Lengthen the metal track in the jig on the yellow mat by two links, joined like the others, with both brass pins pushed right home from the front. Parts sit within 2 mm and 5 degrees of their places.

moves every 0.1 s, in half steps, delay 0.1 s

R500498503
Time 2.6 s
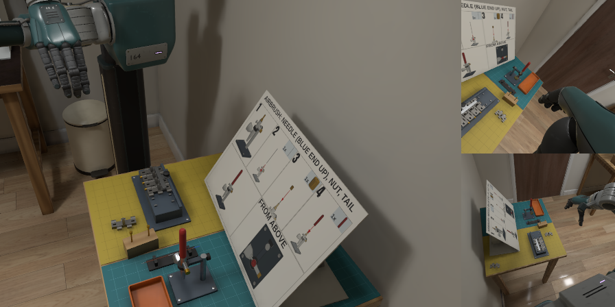C538 R430594418500600500554500416096t515488623i521606624m504606625r487607622l472604602e346590444

Rm500498500
Ri498500500m500481499r500489501l500498501
R502500504i496500500m500456485r500458494l502476507
Ri495500500m502444462r502436467l506446496
Rm502458456r503448447l507438468
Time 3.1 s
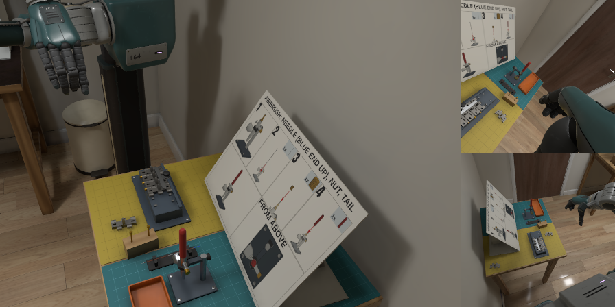C538 R430594418500600500554500416086t515488623i518605624m504574618r487579621l473590608e346590444

Ri498500500m502481468r502475456l504461454
Rl502488462
Rm500499493
Ri500499500m500500495r500501495l501501494
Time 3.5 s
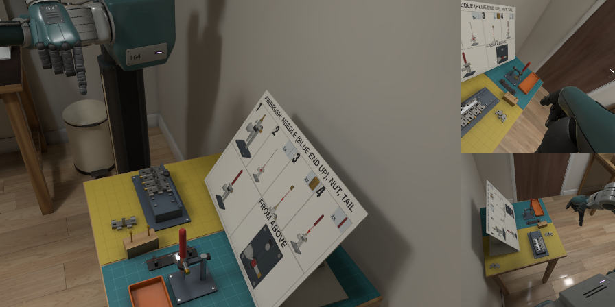C538 R430594418500600500554500416071t515488623i516605624m506543579r490539571l478539563e346590444

R507502507500498500500t500506501i499494501
R519510514499494501500t500511501i499489501l500500499
R538524526497486500500t500512501i500485501
R557536538496480502500t500513500i500486500
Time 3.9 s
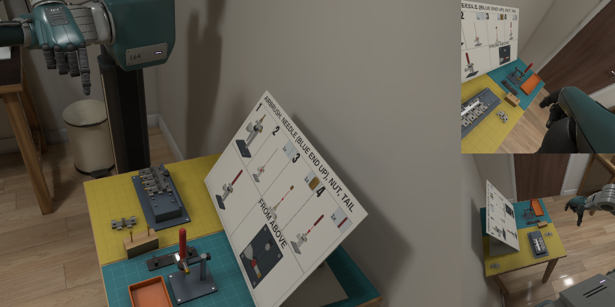C538 R432596420499600499557500418059t515496624i515596625m506544574r490540567l479539559e347590444

R574548550496476502500t500513500i500487500
R585556555496472502500t500513500i500488500
R590560559496468502500t500513500i500487500
R591560557496468502500t500512500i500490500e553496467
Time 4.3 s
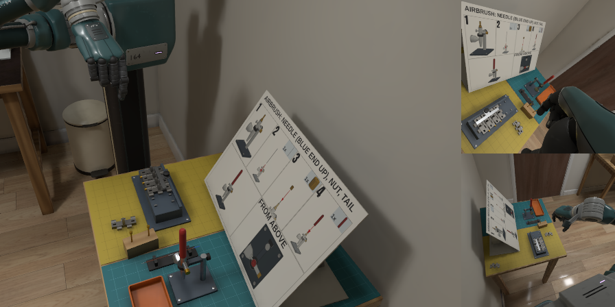C538 R448606429498600496571498429035t515511624i515579625m506544574r490540566l479539560e353589439

R593560558494468500500t500509500i500495500
R593558558494468500500t500502500i500495500
R591560557494468500500t501515497i502481496m500500498r500500497l500500498
R592560556496468502500t500502500i500499500m500500501r500500499l501500500
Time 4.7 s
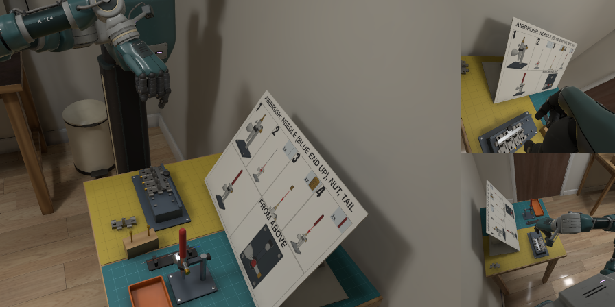C538 R467618440498600492585497448021t515520624i515571625m506543574r490540566l479539560e367589431

R592562556496466502500t501512498i501490498m500500499r500500499l500500499e588514471
R592562553494466500500t500494501i499510502m500500501r500500501l500500501
R591562551494468500500t499495501l500500501
R592562553494468500500t499493501
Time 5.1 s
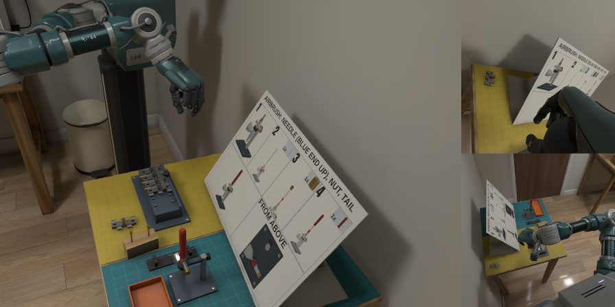C538 R486632451499599488595497470012t516527623i516566625m506543573r490540565l478539559e387591425

R595562550494468500500
R595562547494466500500
R594564541494466500500e588532506
R595566534494464500500e584530511
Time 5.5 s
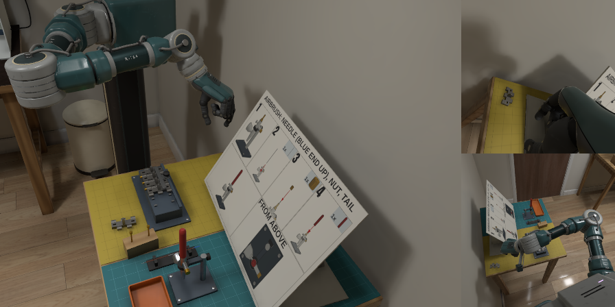C538 R505645461501599484600498493019t515522624i515571626m506543574r490540566l479539560e409598423

R591564525494466500500
R585560516494468500500
R567550509494474500500
R547534504496482499500
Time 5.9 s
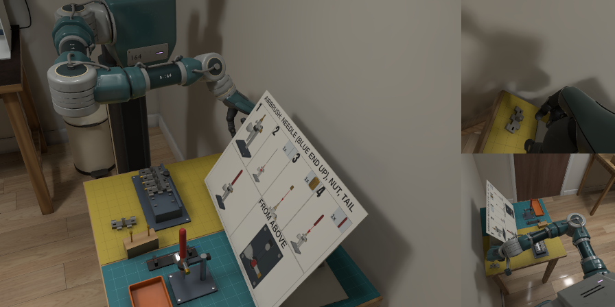C538 R523658465503598481599500517020t515522624i515571626m506543574r490540566l479539560e425605426

R527518500497490497500
hold
hold
R499500501500500500500
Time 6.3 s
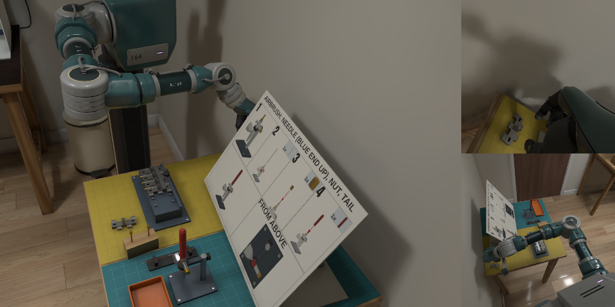C538 R528661465505598479597500524020t515522624i515571626m506543574r490540566l479539560e430608428

hold
Rt500501500i500499500
R501506501t500505500i500495500
R502514504
R503526508t500504500i500494500
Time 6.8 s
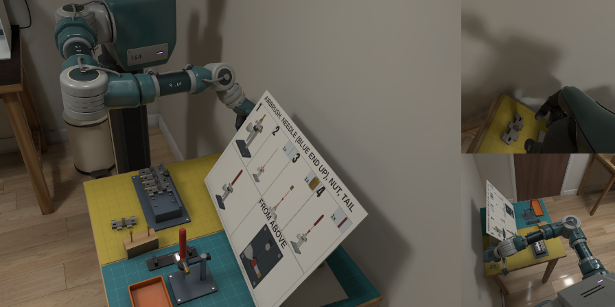C538 R528662465505598480597500524018t515524624i516570626m506543574r490540566l479539560e430608428

R503536508500502500500t500504500i500495500
R505540507t500499500i500498499
R502534504t501511497i501488496m500500499r500500499l500500499
R500524503t500501500i500499500m500500501r500500501l501500500e503508503
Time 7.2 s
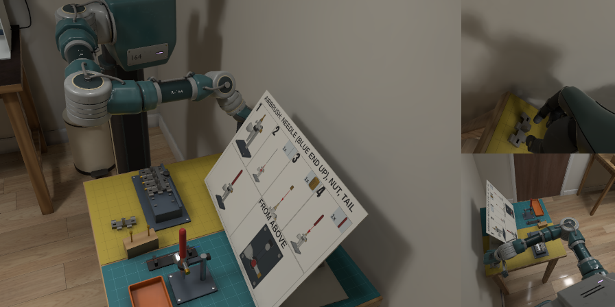C538 R529669466505598480597500523010t515528624i516564626m506543574r490540566l479539560e431612429

R500514503t500507498i500493498m500500499r500500499l500500499
R500506503t501516495i502485495m500500497r500501498l500500498
Rt503526490i505475489r500500497l501500497
Rt500497501i499504501m500500501r500500501l500500501
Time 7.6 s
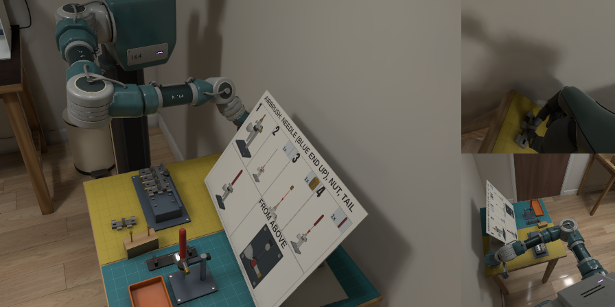C538 R529672466505598480597500523000t516537622i517555623m506543573r490540565l478539559e431613429

Rt499490503i498512503
Rt499489503i498514503l500500502
Ri498510502m500500501
Rt500499500i500502500
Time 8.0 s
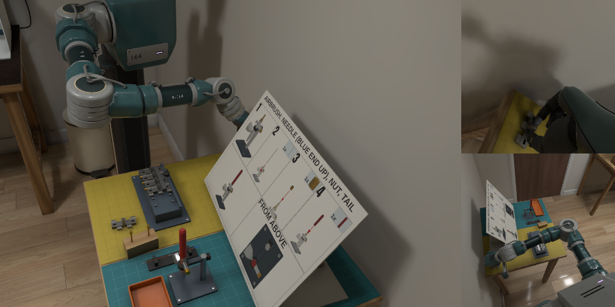C538 R528672466505598480597500523007t515531624i515562625m506543574r490540566l478539559e431613429

Ri500498500
R502500504
Rt500501500
hold
hold
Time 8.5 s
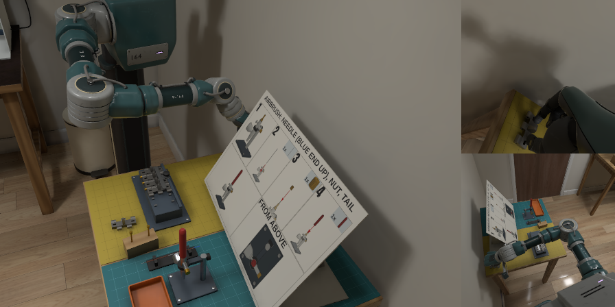C538 R529672467505598480597500523008t515530624i515564626m506543574r490540566l479539559e432614429

Rt500503500i500496500
Rt500505500i501495500
Ri501494500
Rt500505500i501494500
Rt500504500i500495500
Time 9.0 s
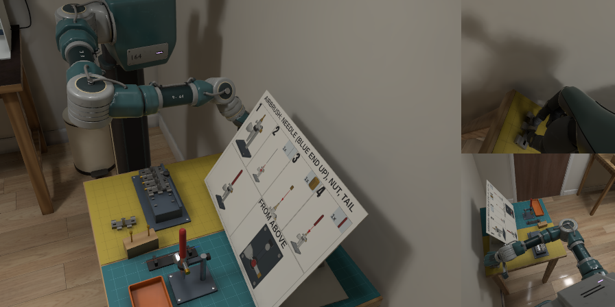C538 R529672467505598480597500523002t515534624i516559626m506543574r490540566l479539559e432614429

Rt500504500i500494500
Rt500501500
Rt500505498i501495498m500500499r500500499l500500499
Rt500506498i501494497m500500497r500500497l501500497
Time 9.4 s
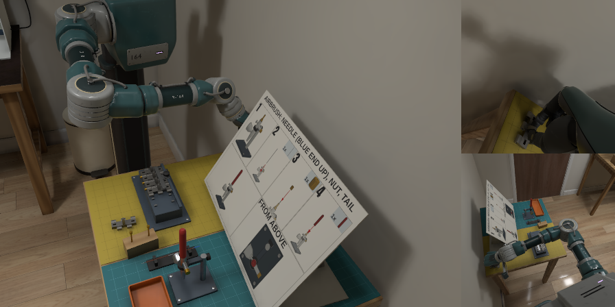C538 R529672467505598480597500523000t515537625i516555626m506543574r490540566l479539559e432614429

Rt501510497i502492497
Rt501509498i501492498m500500497r500500497
Rm500500497r500500497l500500498
Rm500500497l500500498
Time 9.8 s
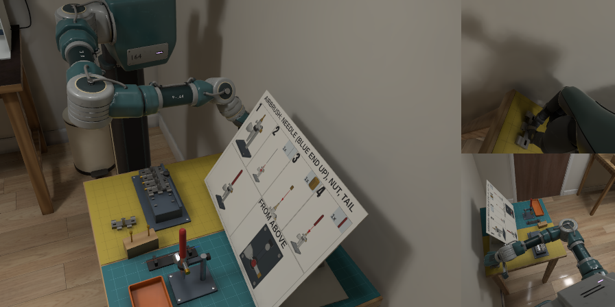C538 R529672467505598480597500523000t515538624i517554626m506543571r490540563l479539557e432614429

R500498503
R499494501500502500500m500500497r500501498l500501498
R494488500500506500500
R484480499500516500500
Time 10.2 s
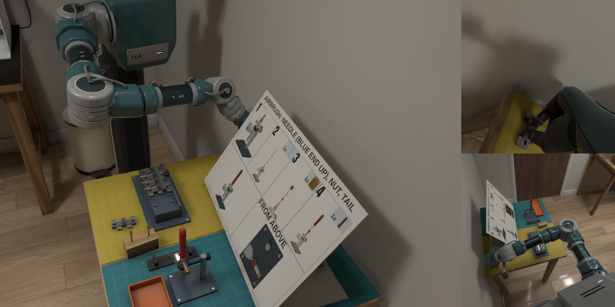C538 R529672467505598480597500523000t515538625i516554626m506543568r490540560l479539554e431613429

R472476499500530500500m500501499r500501499l500501499
R456478495500548500500
R443480492500562500500
R436482488500568500500
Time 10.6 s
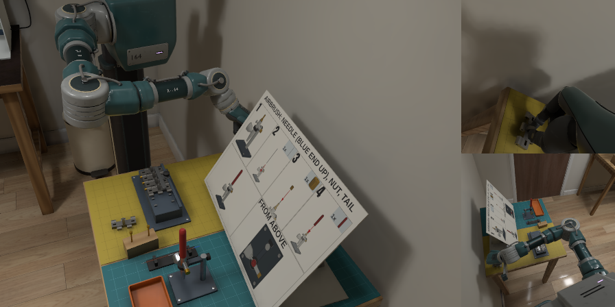C538 R523668466501598480600499502000t515538625i516554626m506544566r490541559l478541553e429613428

R435484485500572500500e496502499
R435484482500574500500e500502500
R438484479500574503500e504504501
R439484475500574503500e506506503
